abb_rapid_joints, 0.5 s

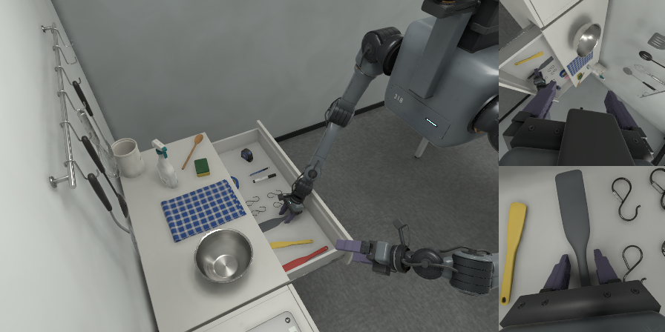R joints 2 16 -42 48 4 -21 -137, 360 -241 16, 42 -1 -91, -1 -100 0, 45. L joints -4 40 9 121 -69 -7 158, 445 217 517, 47 -70 -54, 58 -21 78, 94. Torso joints 669. Base. Camera 868 496 1346, -27 -62 -73, -90 43 -2
T_ROB_R: MoveAbsJ [1.9,16.3,-42.0,48.4,4.4,-21.0,-136.5], vmax, fine, tool0;
T_ROB_R: g_MoveTo 45.5;
T_ROB_L: MoveAbsJ [-4.4,40.4,8.8,120.6,-69.1,-7.2,158.2], vmax, fine, tool0;
T_ROB_L: g_MoveTo 94.0;
Set_torso [669.0];
Set_base [0.0,0.0,0.0];

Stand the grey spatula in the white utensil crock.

T_ROB_R: g_MoveTo 6.5;
